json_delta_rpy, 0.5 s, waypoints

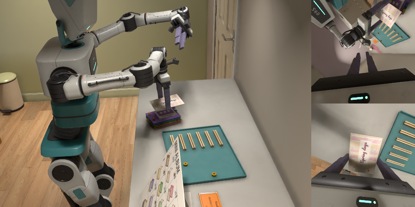R 452 68 940, 5 2 -100, 25 -97 0, 109. L 544 150 1203, -19 -93 -32, 58 16 -80, 22. Base. Camera 387 -1418 1761, 1 87 -49, 100 -5 -6

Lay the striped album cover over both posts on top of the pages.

{"right": {"position": {"x": -3.3, "y": 8.9, "z": -32.3}, "rotation": {"roll": -0.9, "pitch": 3.2, "yaw": 5.0}, "grip": 0.83}, "left": {"position": {"x": -0.1, "y": -0.6, "z": 0.2}, "rotation": {"roll": 0.0, "pitch": 0.0, "yaw": -0.1}}}
